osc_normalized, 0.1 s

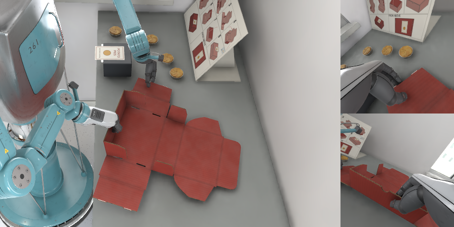R 343 -37 885, 18 29 -94, 98 -1 18, 0, tips 15 38 124, 17 50 124, 5 51 125. L 404 261 813, 16 -37 -92, -7 -93 36, 30, tips 15 -24 124, 21 -69 126, 4 -69 125. Base. Camera 567 -756 1956, -4 61 -79, 97 20 11

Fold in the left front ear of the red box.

[-0.015, 0.000, -0.094, -0.016, -0.053, -0.002, 1.00, 0.000, 0.000, 0.000, -0.004, -0.007, -0.004, 0.000, 0.000, 0.000, 0.001, -0.027, 0.000, -0.005, 0.003, -0.001, 0.37, 0.000, 0.000, 0.000, 0.000, 0.000, 0.000, 0.000, 0.000, 0.000, 0.000, 0.000, 0.000]
